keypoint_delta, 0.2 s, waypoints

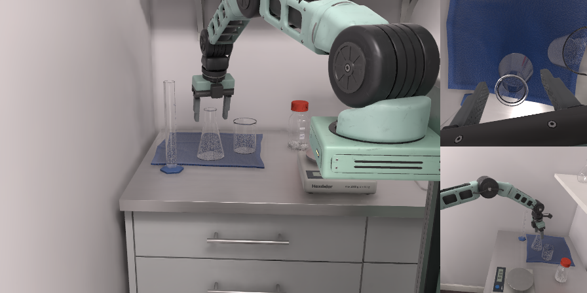R -27 378 1447, -7 97 23, 95 0 30, 75. Camera 509, 0 31 95, 100 0 0

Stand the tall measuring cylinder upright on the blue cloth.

R487456498500500501500500501
